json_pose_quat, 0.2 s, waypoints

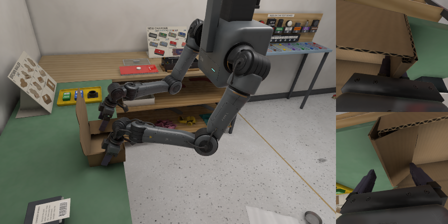R 610 -118 885, 43 0 -90, -2 100 -1, 94. L 606 129 843, 45 3 -89, 0 100 4, 15. Base. Camera 547 899 1632, -24 -79 -56, -96 26 5
{"right": {"position": [0.610, -0.118, 0.885], "rotation": [0.222, -0.010, 0.975, -0.004], "gripper": 0.094}, "left": {"position": [0.606, 0.129, 0.843], "rotation": [0.232, 0.004, 0.972, 0.018], "gripper": 0.015}, "base": [0.000, 0.000, 0.000]}

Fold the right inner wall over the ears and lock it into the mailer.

{"right": {"position": [0.609, -0.119, 0.859], "rotation": [0.237, -0.013, 0.971, -0.021]}, "left": {"position": [0.605, 0.129, 0.840], "rotation": [0.241, 0.006, 0.970, 0.025], "gripper": 0.011}}
